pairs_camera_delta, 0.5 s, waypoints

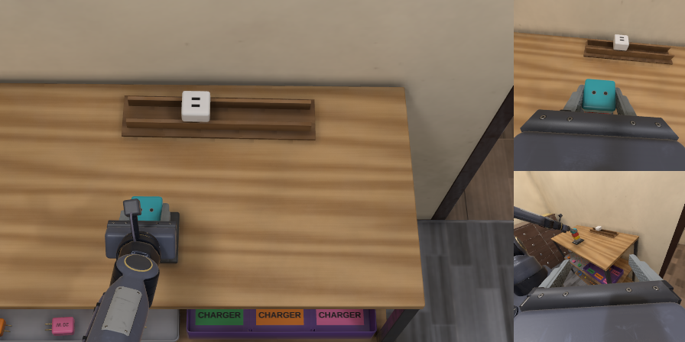R 514 276 1220, -72 -50 48, 69 -59 43, 110. L -190 69 1475, -3 -44 90, 100 2 4, 53. Base. Camera 2265, 4 -41 -91

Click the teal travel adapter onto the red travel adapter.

R: position x=+0 y=+0 z=+0 | L: position x=+0 y=+7 z=+12 rotation rx=-0.6 ry=+0.1 rz=-0.1 grip=-10
